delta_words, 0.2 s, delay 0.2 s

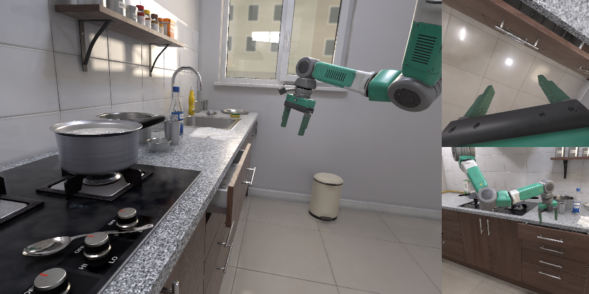R 282 153 964, -14 99 9, -43 -15 89, 92. Camera 395, 1 24 97, 100 -5 0

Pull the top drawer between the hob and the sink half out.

R left 31 down 39 near 18 tipaway 6 ccw 16 tipleft 1 close 14
